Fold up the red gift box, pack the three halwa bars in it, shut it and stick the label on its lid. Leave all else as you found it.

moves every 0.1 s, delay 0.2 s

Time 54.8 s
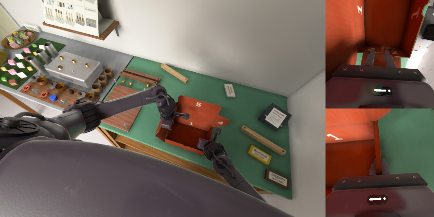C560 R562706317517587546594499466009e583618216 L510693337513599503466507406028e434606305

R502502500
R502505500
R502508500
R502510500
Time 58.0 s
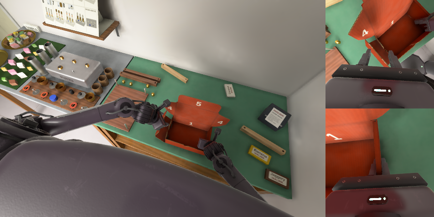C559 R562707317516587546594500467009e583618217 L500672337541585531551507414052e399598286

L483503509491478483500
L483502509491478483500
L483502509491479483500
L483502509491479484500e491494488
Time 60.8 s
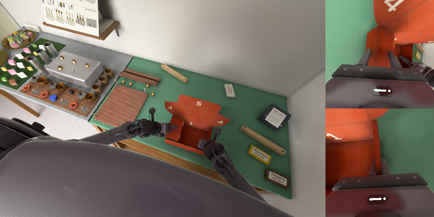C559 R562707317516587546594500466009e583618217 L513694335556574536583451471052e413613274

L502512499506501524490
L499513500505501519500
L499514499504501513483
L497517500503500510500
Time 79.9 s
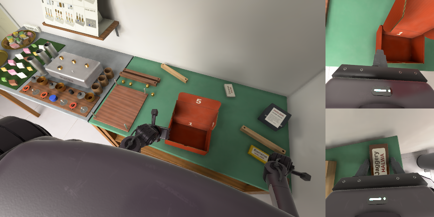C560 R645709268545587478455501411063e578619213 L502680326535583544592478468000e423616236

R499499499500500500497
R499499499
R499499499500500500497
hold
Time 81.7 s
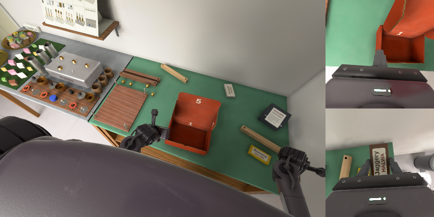C560 R637683271547587483465501406055e582615199 L502680326535583544592479468000e423616236

R445499519500478500500e515489490
R444500519500478500500
R444501519500477500500
R444500520500477500500
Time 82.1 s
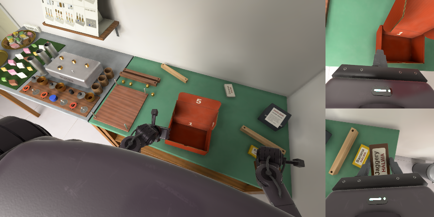C560 R615682280550586498496500400055e588611195 L502680326535583544592478468000e423616236

R444500521500477500500
R444500521500477500500
R444499520501478500500
R443499520501478501500
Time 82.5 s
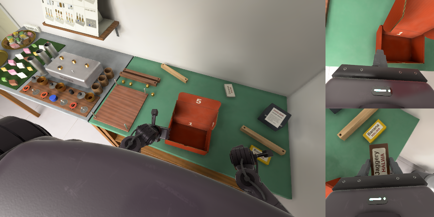C560 R590683288548586516531500405055e597607203 L502680326535583544592478468000e423616236

R442500519500477501500
R441500519500477500500
R443500520500477500500
R445499522500477500500
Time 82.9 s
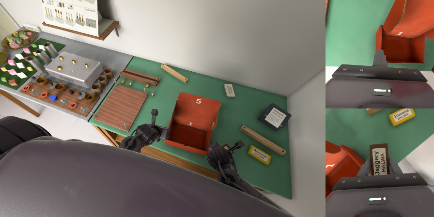C560 R565683297540586531561500421055e599608217 L502680326535583544592478468000e423616236

R451499527500477500500e485509522
R458498534500478500500e482510516
R466497541500479501500
R474497542500480501500
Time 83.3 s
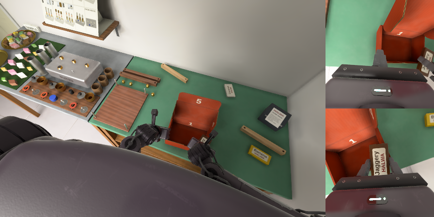C560 R544683310527586543585500447055e592612228 L502680326535583544592478468000e423616236

R482497534500484500500
R489497523500489500500
R495498511
hold
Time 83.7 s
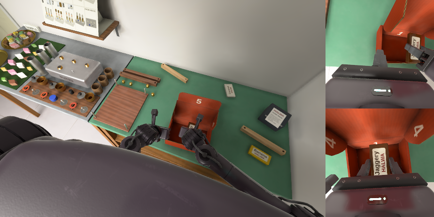C560 R536682325516586548595500469055e584615231 L502680326535583544592478468000e423616235

hold
hold
hold
hold
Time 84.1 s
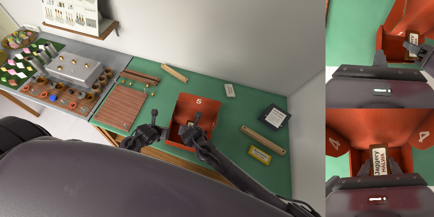C560 R535682326515586548595500469055e584616232 L502680326535583544592478468000e423616236

R501499499
hold
R501499499
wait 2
R500509500500499500500
R500521501
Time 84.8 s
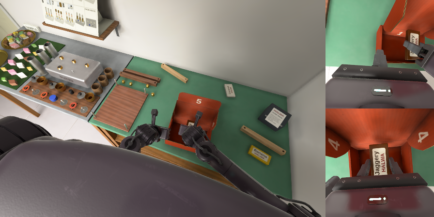C560 R536682326515586548595500469055e584616232 L502680326535583544592478468000e423616236

R500535501
R500542502
R500539502e487503510
R501530502
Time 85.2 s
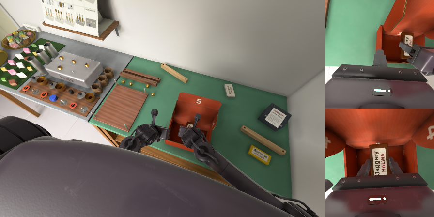C560 R536694327515587548595500470055e579617234 L502680326535583544592478468000e423616236

R501521501
R500515499500500500517
R500508499
hold
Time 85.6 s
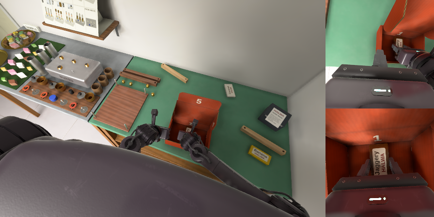C560 R536706328515586548595500470055e575618237 L502680326535583544592478468000e423616235

hold
hold
hold
hold
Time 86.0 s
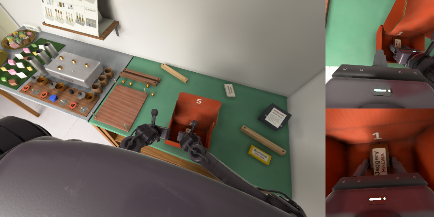C560 R536708328515587548595500470072e575618237 L502680326535583544592478468000e423616236

hold
R500491498
R500481497
R499468497
R500459495500501500500
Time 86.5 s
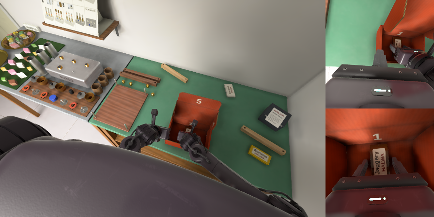C560 R536704327515587548595500470072e577618236 L502680326535583544592478468000e423616235

R501458492500503500500
R504463486500505500500e517494492
R510475474500512500500
R517487463500520500500
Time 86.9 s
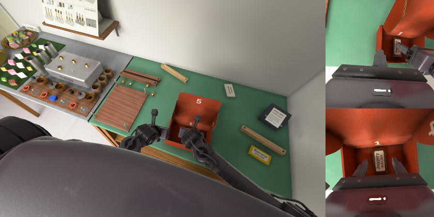C560 R537687324517587547594500466072e584616231 L502680326535583544592478468000e423616236

R522495456500524500500
R527498456500526500500
R536499465500527500500
R545500476500527499500
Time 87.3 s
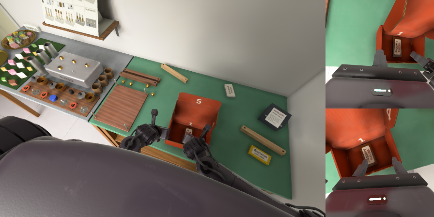C560 R546683307531587539578501437072e592612228 L502680326535583544592478468000e423616236

R553501486500527499500
R558500493500528500500
R561501496500529500500
R560501498500529499500
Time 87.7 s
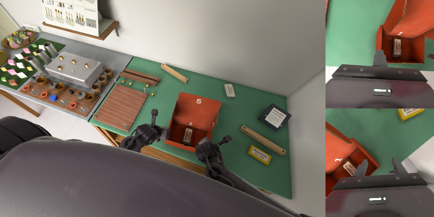C560 R568683300544587523545501411072e594611220 L502680326535583544592478468000e423616236

R559500498500529499500
R559500498500529500500
R559500498500529500500
R558500498500528499500
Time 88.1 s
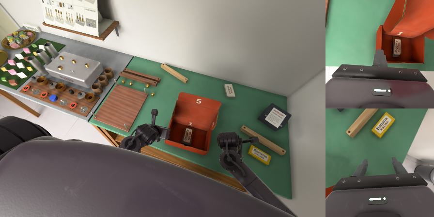C560 R595684299549587501502500400072e589615216 L502680326535583544592478468000e423616236

R558500499500528499500
R557500499500528500500
R549503499501525500500
R538509499501520499500
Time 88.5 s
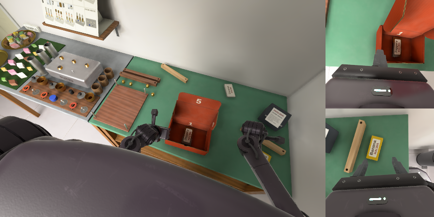C560 R620684298545587480460500408072e584616225 L502680326535583544592478468000e423616236

R524520499500512499500
R512530500500506499500
R503530500
R499522500
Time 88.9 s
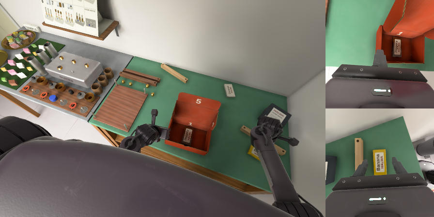C560 R632694298540587470441500419072e580616237 L502680326535583544592478468000e422616235

R499512500
hold
hold
hold
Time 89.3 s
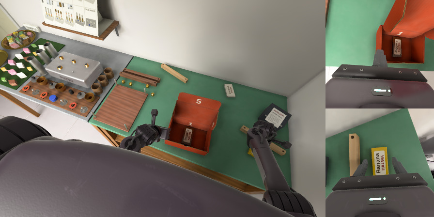C560 R632700298540587471441500419072e578615241 L502680326535583544592478468000e423616235

hold
hold
R498498499
hold
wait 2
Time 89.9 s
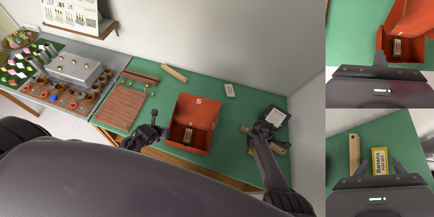C560 R632700298541587471441500419072e578616240 L502680326535583544592478468000e423616235

R499507499500501500497
R499515500
R498518500
R499517500
R499510499500500501497
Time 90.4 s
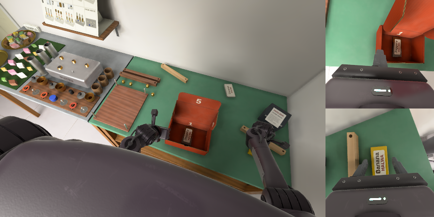C560 R632704298540587470440500420070e576614245 L502680326535583544592478468000e423616236

hold
R499499498501500500497
hold
R500499499500500500497
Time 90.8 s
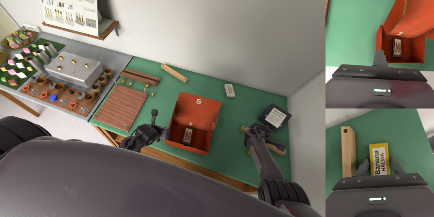C560 R632708298540587470440500420063e576614247 L502680326535583544592478468000e423616235

hold
R499499499500500500497
hold
R499499499500500500497
